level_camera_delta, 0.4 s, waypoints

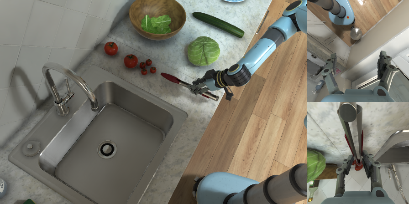R 246 943 642, -55 79 28, -48 -2 -88, 26. L 470 582 -142, 0 100 0, 27 0 -96, 104. Camera 1915, 7 86 51, 100 -8 0

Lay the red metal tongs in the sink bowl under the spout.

R430470460501472500490 L500499499
